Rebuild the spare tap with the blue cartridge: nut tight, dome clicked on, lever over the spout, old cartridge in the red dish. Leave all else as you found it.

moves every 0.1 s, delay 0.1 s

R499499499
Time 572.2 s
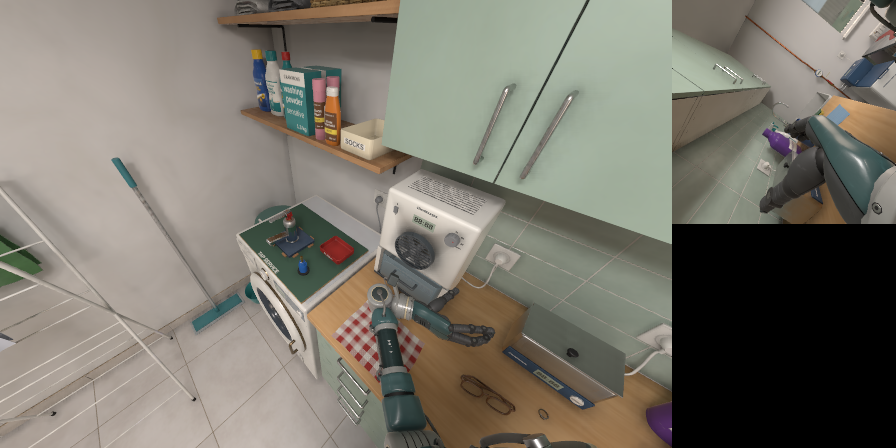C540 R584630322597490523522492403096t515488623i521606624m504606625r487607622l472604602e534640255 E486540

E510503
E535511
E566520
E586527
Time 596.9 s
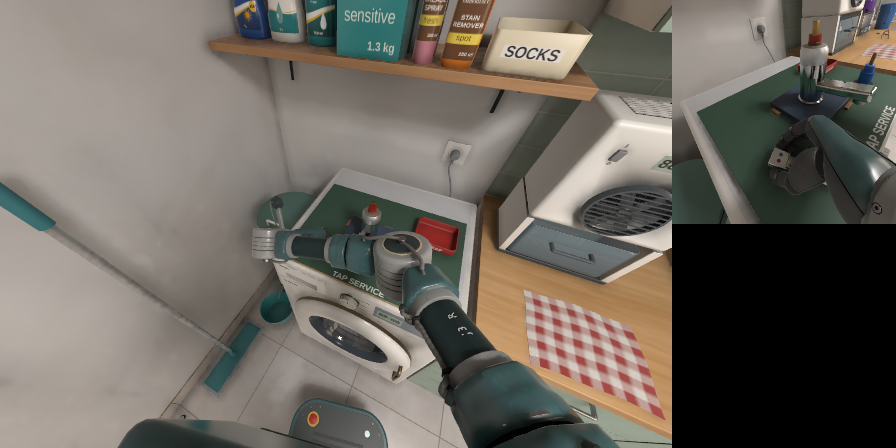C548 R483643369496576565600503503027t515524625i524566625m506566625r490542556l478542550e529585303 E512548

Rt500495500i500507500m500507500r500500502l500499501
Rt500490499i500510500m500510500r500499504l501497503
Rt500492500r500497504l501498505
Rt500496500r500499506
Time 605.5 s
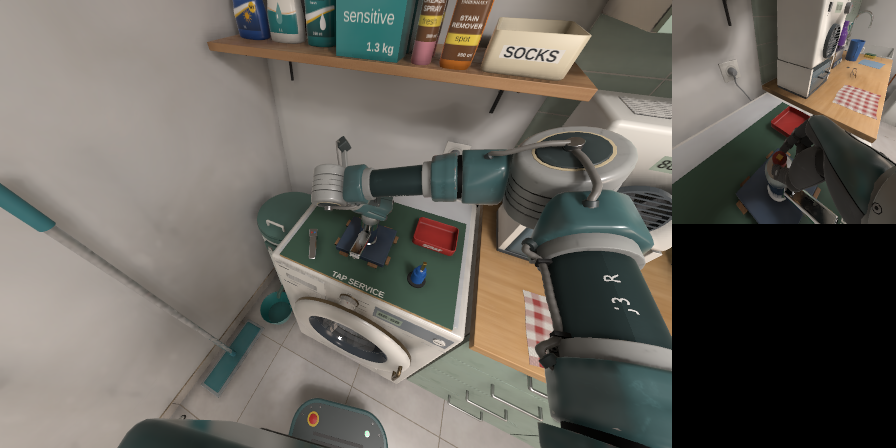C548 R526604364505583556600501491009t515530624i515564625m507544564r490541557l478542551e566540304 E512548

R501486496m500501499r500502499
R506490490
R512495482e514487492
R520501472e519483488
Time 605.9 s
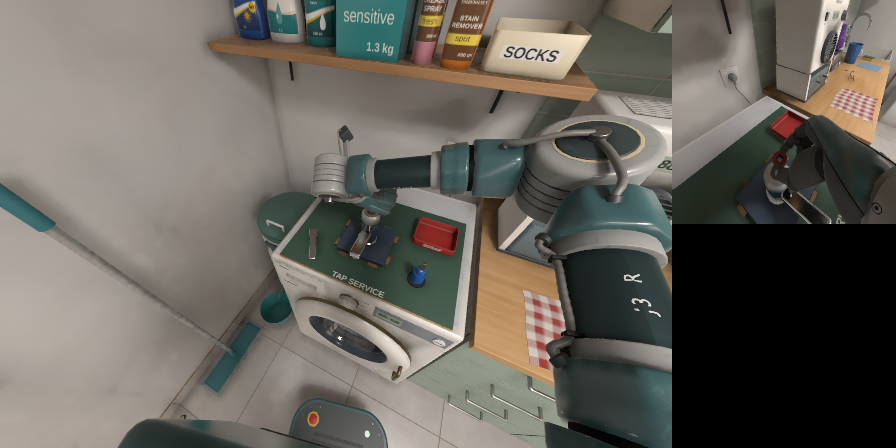C548 R527598362505582556600501491010t515530624i515564625m507545562r490543556l478542551e569536303 E512548

R525506466e526490486
R526513464e529500486
R526518464
R525521464
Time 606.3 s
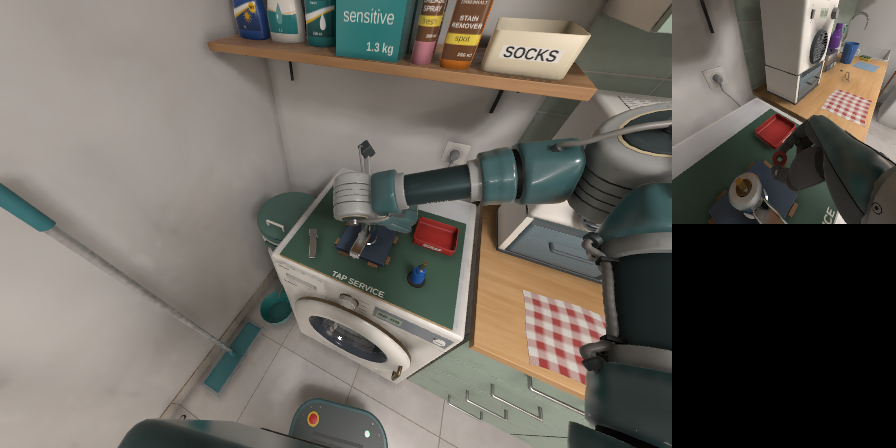C548 R537601349504582557600501491010t515530624i515564625m507545562r490543556l478542551e579532297 E512548

R524522465
R524522466
R523521467
R520518471
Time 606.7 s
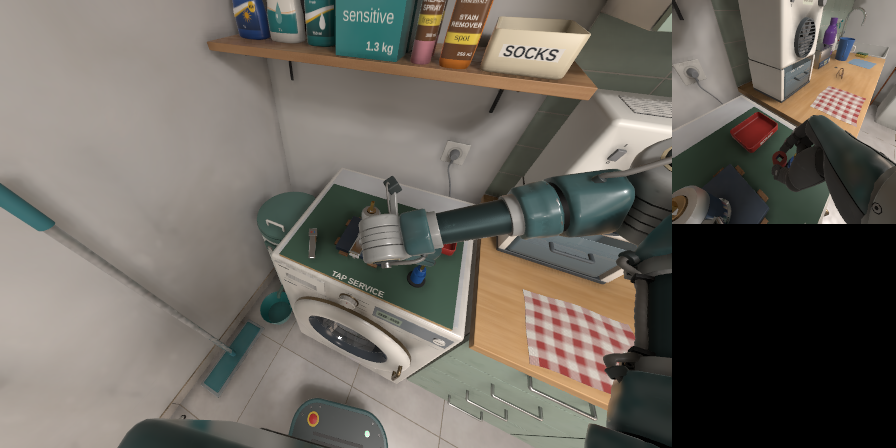C548 R549610334505582557600501491010t515530624i515564625m507545562r490543556l478542551e590536292 E512548

R516515477
R511511483
R507507488
R502503494499500500500
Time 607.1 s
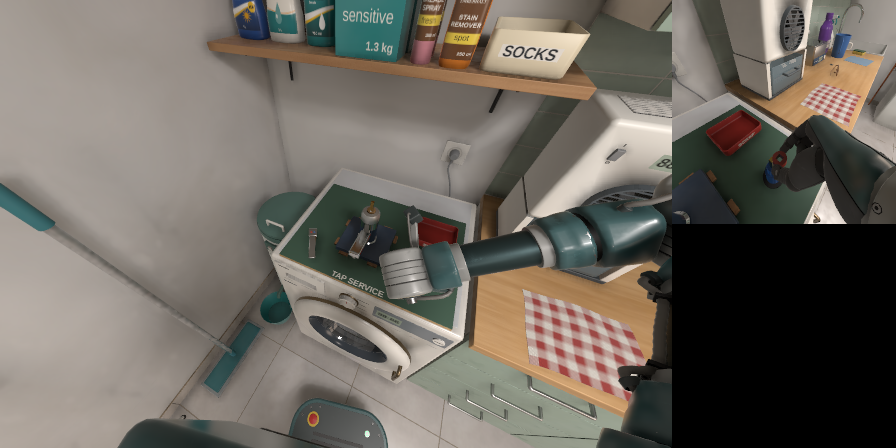C548 R556617324505582557600501491010t515530624i515564625m507545562r490543556l478542551e596540287 E512548

R500501498
hold
hold
R499500507
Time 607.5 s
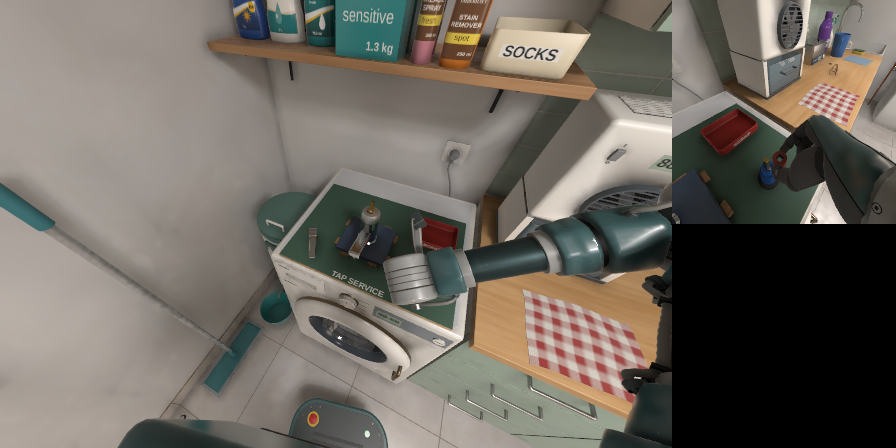C548 R557618322504583556600501491010t515530624i515564625m507545562r490543556l478542551e597540286 E512548

R500500514
R500501515
R500503511
R499505506
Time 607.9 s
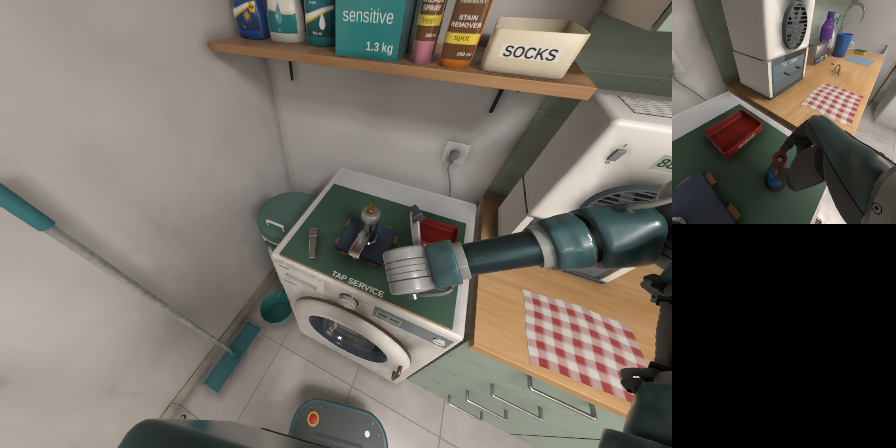C548 R558618327505583556600501491010t515530624i515564625m507545562r490543556l478542551e597540287 E512548

R499505502
R499503500
hold
hold
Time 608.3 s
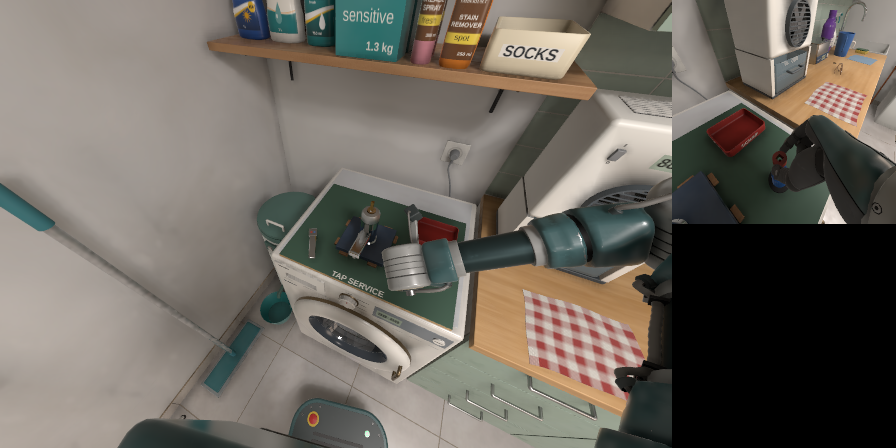C548 R558620329505583556600501491010t515530624i515564625m507545562r490543556l478542551e596542287 E512548

hold
R498500499
R498502499t500511497
R498504499
R499505499
R499505499
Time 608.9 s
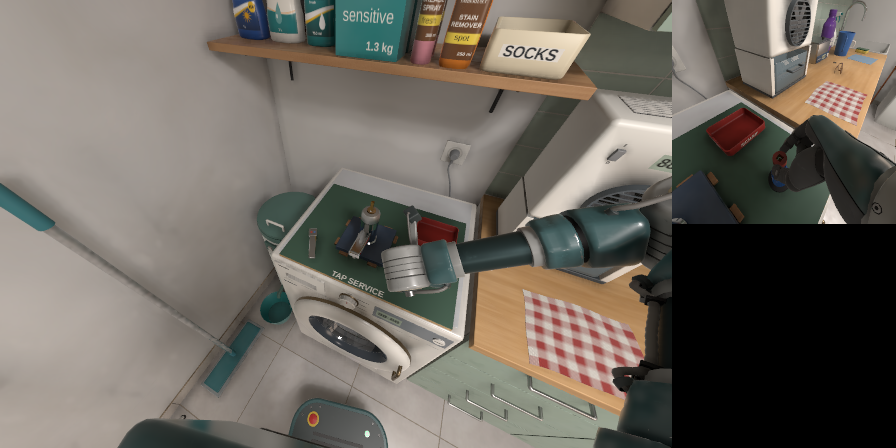C548 R558622329505583556600501491010t515530624i515564625m507545562r490543556l478542551e596542288 E512548

R499503500
hold
hold
hold
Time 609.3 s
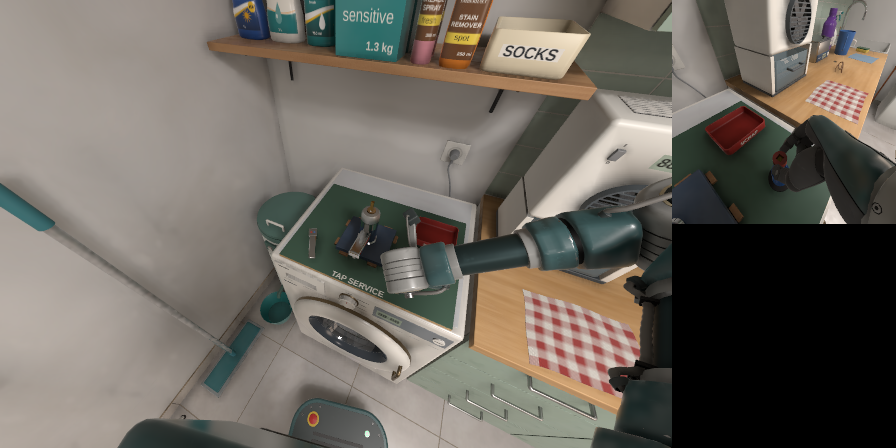C548 R558623329505583556600501491010t515530624i515564625m507545562r490543556l478542551e596543288 E512548

R499503499
R499507499
R498510499
R498509499
R499508499
